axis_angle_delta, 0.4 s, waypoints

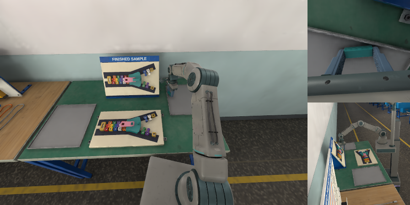R 692 172 18, 0 1 -100, 85 53 0, 55. Base. Head 12 49. Camera 0 166 669, 65 14 -75, 21 -98 0

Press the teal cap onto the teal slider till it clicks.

position: 0.0 0.0 1.2; gripper: 4.5
base: 0.0 0.0 0.0
